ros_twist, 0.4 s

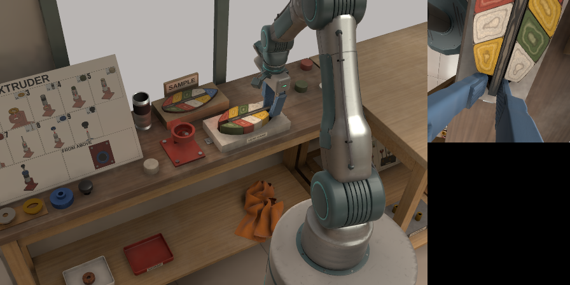R 434 -308 46, 0 1 -100, 92 -39 -1, 20. Base. Camera -193 740 1049, 45 -56 -69, -77 -64 2

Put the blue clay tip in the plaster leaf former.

twist: {linear: {x: -0.010, y: -0.015, z: 0.098}, angular: {x: 0.00, y: 0.00, z: 0.12}}
gripper: {position: 0.020}
cmd_vel: {linear: {x: 0.000, y: 0.000}, angular: {z: 0.000}}
